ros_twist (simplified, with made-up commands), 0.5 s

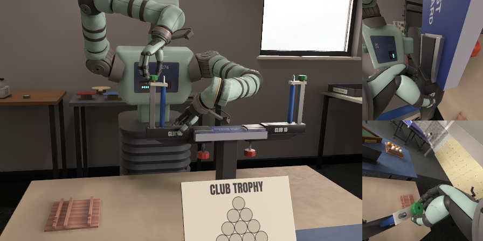R 502 -64 400, 0 0 -100, 60 -80 0, 26, tips 12 18 104, 18 59 105, 3 54 106. L 494 19 221, 0 -67 -75, 100 -1 0, 34, tips 14 -12 105, 18 -58 105, 3 -59 105. Base. Camera 1562 -181 498, -96 19 -22, 19 98 2

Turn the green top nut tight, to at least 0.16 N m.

right_twist: {linear: {x: -0.001, y: 0.001, z: 0.000}, angular: {x: 0.00, y: 0.01, z: 1.76}}
right_gripper: {position: 0.037}
right_thumb: {thumb_x: 0.000, thumb_y: -0.005, thumb_z: 0.000}
right_index: {index_x: 0.000, index_y: 0.007, index_z: 0.000}
right_middle: {middle_x: 0.000, middle_y: 0.018, middle_z: 0.000}
left_twist: {linear: {x: 0.000, y: 0.000, z: 0.000}, angular: {x: 0.00, y: 0.00, z: 0.00}}
left_gripper: {position: 0.019}
left_thumb: {thumb_x: 0.000, thumb_y: 0.000, thumb_z: 0.000}
left_index: {index_x: 0.000, index_y: 0.000, index_z: 0.000}
left_middle: {middle_x: 0.000, middle_y: 0.000, middle_z: 0.000}
cmd_vel: {linear: {x: 0.000, y: 0.000}, angular: {z: 0.000}}
